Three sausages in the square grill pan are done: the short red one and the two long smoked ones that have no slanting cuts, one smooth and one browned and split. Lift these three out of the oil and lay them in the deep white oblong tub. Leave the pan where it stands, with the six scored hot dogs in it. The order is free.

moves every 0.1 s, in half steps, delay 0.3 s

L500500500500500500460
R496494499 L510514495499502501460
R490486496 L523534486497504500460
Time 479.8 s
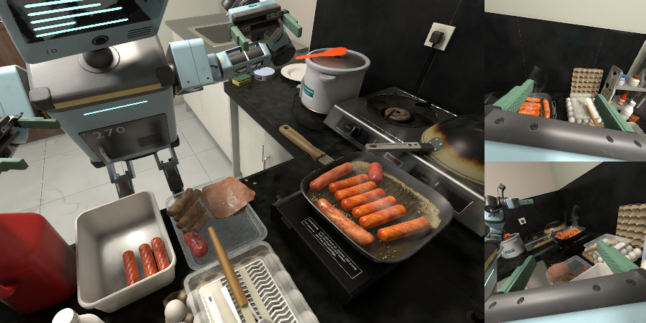C541 R405577345600507502502503400110e307637345 L518545388533517407406512469110e534581491

R484476491 L541548472497510503467
R478470488 L557552460497516506500
R475466489 L567550455502520510500
R475464489 L570550458508526512500
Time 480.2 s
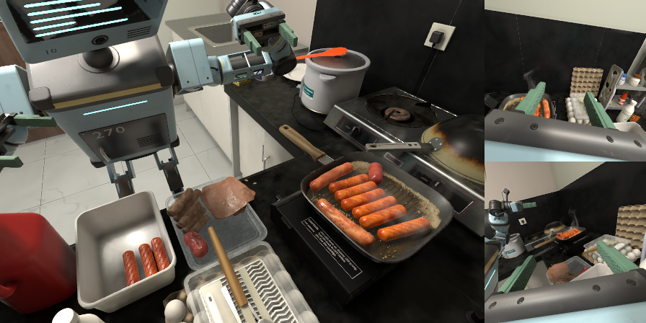C541 R403575344600507502502503400110e307636345 L521550386531516406405511471063e536589487

R477468490 L569546468512528513500
R481474491 L569544473516528512500
R488482495 L567542479518528510500
R494494497 L566540486519528509500
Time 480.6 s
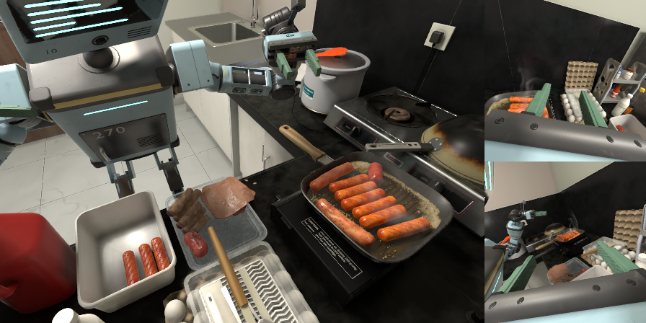C541 R398567342600507502502503400110e305631342 L536561377513521403401503487052e537609477

L567540491520526507500
L566540495522524506500e511470470
L568540499523524504500e512480441
L567544501524524503500
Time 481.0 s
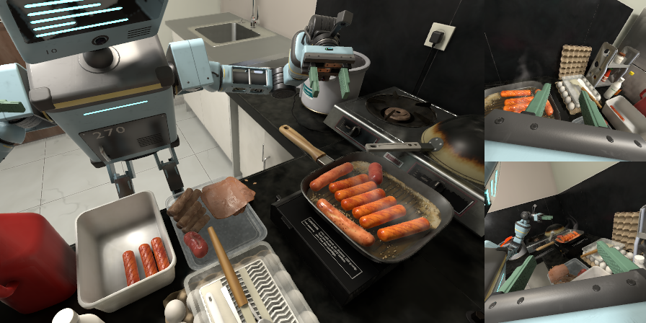C541 R395564340600507502502503400110e304628341 L551571373491534407400495508052e538607475

L567546501525522499500
R500500500 L567550503527522494500
L567552506528518493500
L564554506528514490500
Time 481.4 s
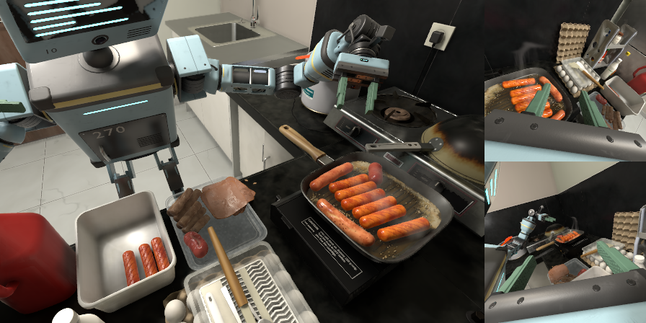C541 R396564341600507502502503400110e304628342 L566580372473549417404489525052e540602464

L563560508528510487500
L561570506529508483500
L557580505527502479500
L550590504524494476500
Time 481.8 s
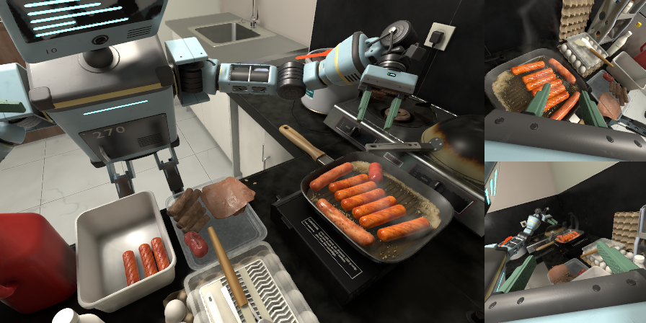C541 R396564341600507502502503400110e304628341 L580592374465566433408488536052e540593447

L539590505519490479500
L524578503512490484500
L511552499507492490500
L503522500
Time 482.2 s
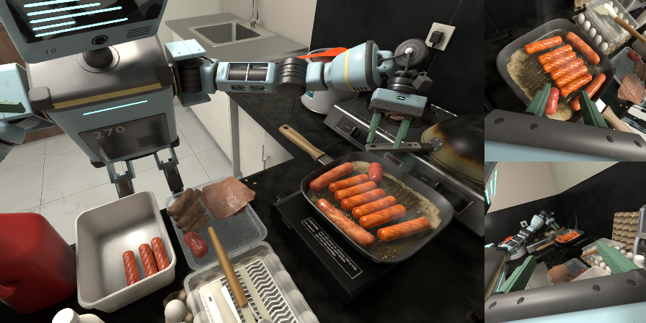C541 R396564340600507502502503400110e304628341 L590610375476582448407495535052e539587438

hold
hold
L501500499
hold
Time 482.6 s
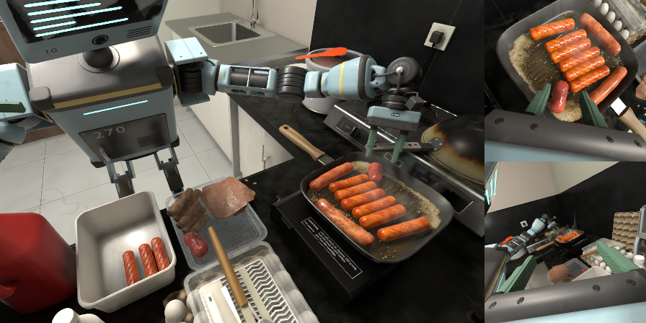C541 R396564341600507502502503400110e304628341 L592619376483585450405499531052e540594442

hold
L506522500
L510546501500500497500
L508558500
L504554498
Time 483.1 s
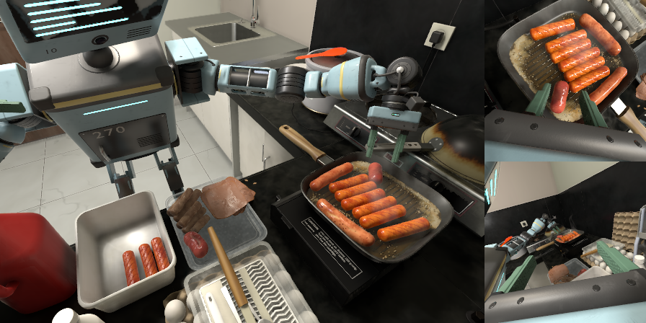C541 R396564341600507502502503400110e304628341 L593619375483585450405499531052e540594442

L500546497
L500536500
L500520500
hold
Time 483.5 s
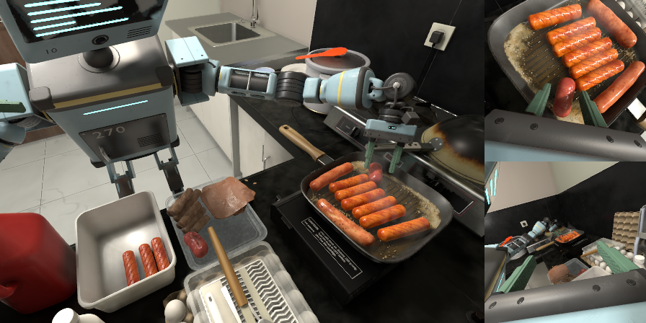C541 R396564341600507502502503400110e304628341 L594630375484585450405501531052e540599443

L500500500
L500500500500500500474
hold
hold
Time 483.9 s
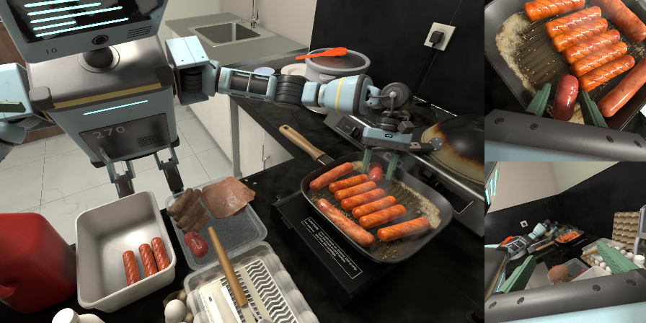C541 R396564341600507502502503400110e304628341 L594635375484585450405501531052e539602444

hold
hold
hold
hold
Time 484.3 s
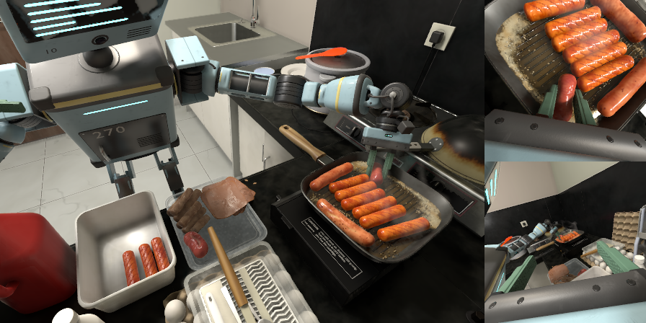C541 R396564341600507502502503400110e304628341 L594635375484585450405501531028e539602444

hold
L500476500
L499450501
L492422500500500497500
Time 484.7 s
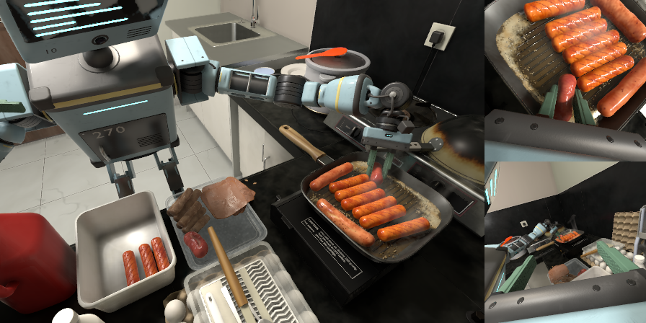C541 R396564341600507502502503400110e304628342 L594634375484585450405501531027e539602444

L483406498501500493500
L466412496503502484500
L449424492506504478500
L434438487506504473500
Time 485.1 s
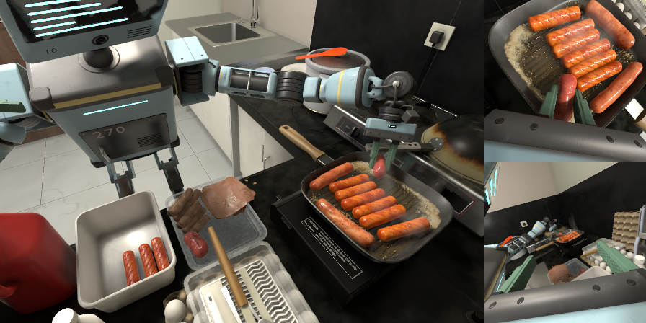C541 R396564341600507502502503400110e304628341 L593625375485585450405501531027e540598444

L424450483504504469500
L418460483504506466500e502508528
L417466482502506464500e501508514
L414470479501506463500e500504508
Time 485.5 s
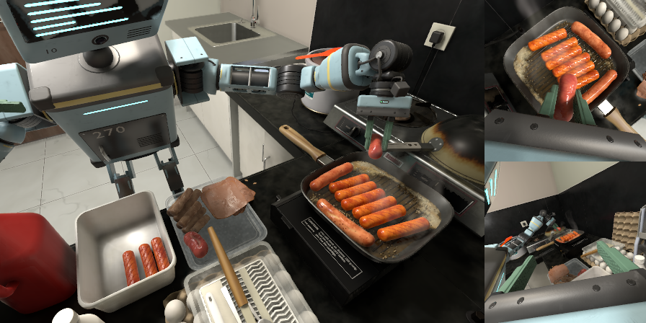C541 R396564341600507502502503400110e304628341 L583607373497588453407515533027e541596450

L410472478499506465500
L405474477497506468500
L401476476495506469500
L401480476496506475500
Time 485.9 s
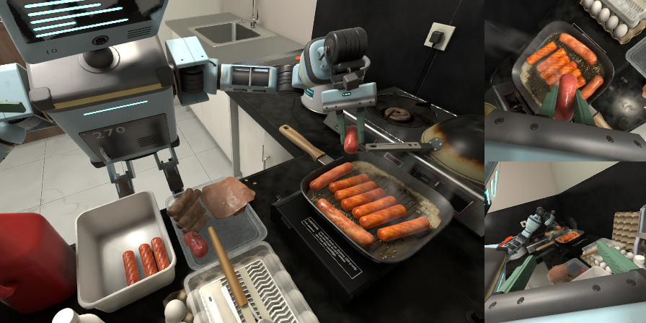C541 R396564341600507502502503400110e304628341 L565599369520587454416539538027e541597455

L398482473493510481500
L397486475495512488500e498482466
L394490475495514493500e497464468
L392492473496516502500e494462462
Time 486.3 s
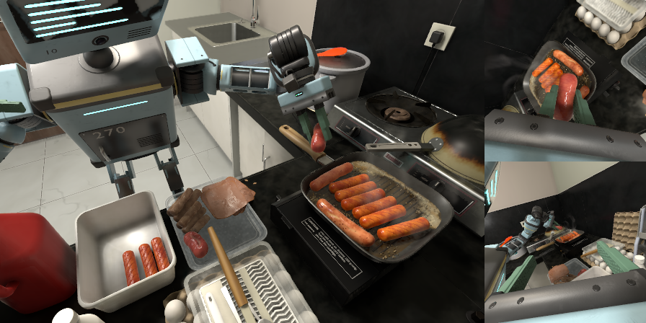C541 R396564341600507502502503400110e304628341 L543594364537579451429558540027e541597450

L389496474496518507500e490474454
L391500475498518509500e487474451
L391502475498518509500e486476450
L391504475498518511500e480484442
